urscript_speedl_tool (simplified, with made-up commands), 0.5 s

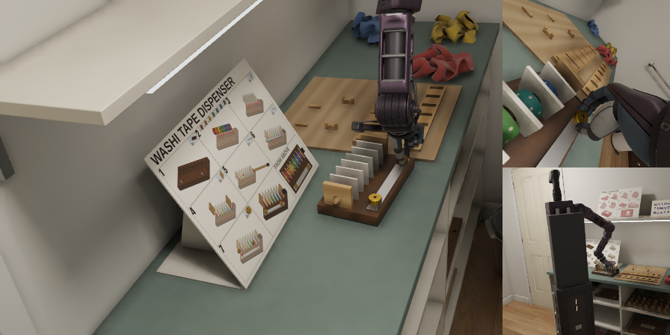R 227 741 1154, 6 100 2, 35 -4 94, 17, tips 11 25 104, 22 54 105, 5 55 105, -8 34 52, -17 34 47. Base. Camera 785, -7 53 85, 99 14 0

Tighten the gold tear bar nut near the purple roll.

speedl(in_tool([0.002, 0.000, 0.001, 0.01, -0.01, 0.16]), a=5)
rq_move(247)
set_thumb([0.000, 0.000, 0.000])
set_index([0.000, 0.000, 0.000])
set_middle([0.000, -0.002, 0.001])
set_ring([0.000, 0.001, -0.006])
set_little([-0.001, 0.000, -0.006])
set_base([0.000, 0.000, 0.000])
